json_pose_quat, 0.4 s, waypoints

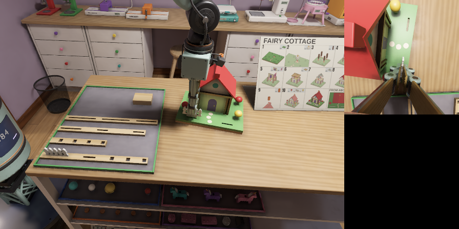R 857 103 69, 0 0 -100, -19 -98 0, 4. Camera 806 -521 578, -3 75 -66, 100 6 2
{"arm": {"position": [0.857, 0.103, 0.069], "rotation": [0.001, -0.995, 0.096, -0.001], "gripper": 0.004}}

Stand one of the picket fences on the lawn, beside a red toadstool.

{"arm": {"position": [0.857, 0.103, 0.059], "rotation": [0.001, -0.995, 0.096, -0.003], "gripper": 0.000}}
